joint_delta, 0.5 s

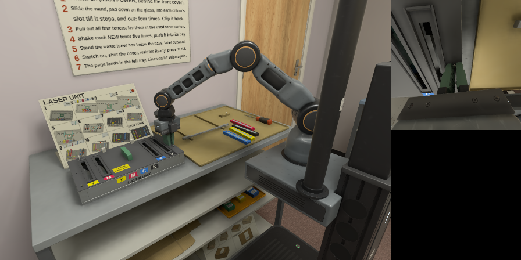R joints -42 43 81 0 57 35, 464 358 72, 0 0 -100, 11 -99 0, 8. Torso joints 496. Base. Camera -294 763 495, 74 -54 -40, -60 -80 -4

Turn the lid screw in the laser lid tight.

R499502495500505559492 B500500500
